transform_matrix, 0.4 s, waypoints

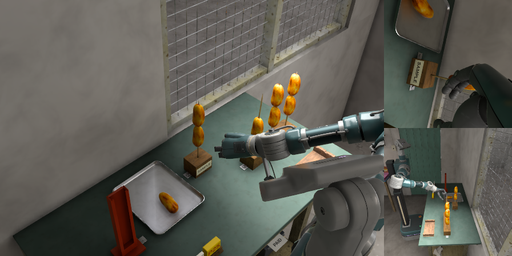R 468 -437 1016, 41 -62 -67, 78 62 -9, 41, tips 15 19 124, 24 75 125, 6 75 125, -10 40 66, -22 39 60. Base. Camera 20 372 1930, 45 -59 -67, -80 -60 0
matrix: -0.468 0.782 0.411 0.468 0.485 0.616 -0.620 -0.437 -0.738 -0.091 -0.668 1.016; gripper: 0.041; thumb: 0.015 0.019 0.124; index: 0.024 0.075 0.125; middle: 0.006 0.075 0.125; ring: -0.010 0.040 0.066; little: -0.022 0.039 0.060
base: 0.000 0.000 0.000

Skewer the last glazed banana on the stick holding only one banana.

matrix: -0.775 0.496 0.392 0.522 0.412 0.867 -0.281 -0.305 -0.479 -0.056 -0.876 0.976; ring: -0.010 0.040 0.065; little: -0.021 0.039 0.059
